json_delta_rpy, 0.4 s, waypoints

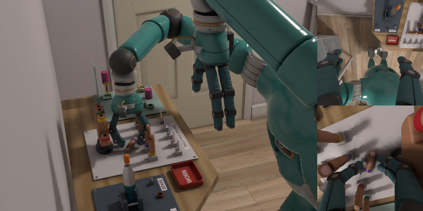R 524 -209 810, 2 13 -99, 96 -27 -2, 33, tips 0 -26 146, 12 24 146, -12 24 146. L 417 140 1098, 0 0 -100, 0 -100 0, 126, tips 0 75 145, 12 -74 147, -12 -74 147. Base. Camera 668 794 1484, -20 -85 -49, -97 25 -5

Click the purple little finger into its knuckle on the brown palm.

{"right": {"position": {"x": 0.2, "y": 0.0, "z": -5.0}, "rotation": {"roll": 0.0, "pitch": 0.0, "yaw": 0.1}, "thumb": {"thumb_x": 0.0, "thumb_y": -0.1, "thumb_z": 0.0}, "index": {"index_x": 0.0, "index_y": 0.1, "index_z": -0.1}, "middle": {"middle_x": 0.0, "middle_y": 0.1, "middle_z": -0.1}}, "left": {"position": {"x": 0.0, "y": 0.1, "z": 0.0}}, "base": {"forward": 0.0, "left": -0.1, "turn_left": 0.0}}
